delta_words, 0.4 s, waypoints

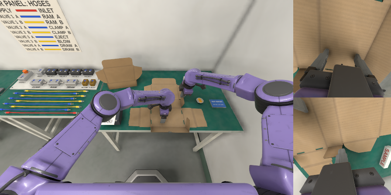R 254 620 504, 0 99 14, 1 -14 99, 0. L 106 685 381, 0 100 0, -1 0 -100, 83. Base. Head 0 52. Camera 700, 0 79 62, 100 0 0

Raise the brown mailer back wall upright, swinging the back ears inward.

R left 1 up 11 near 38 tipaway 0 L down 6 near 1 tipaway 0 open 1 B500500500 E500499
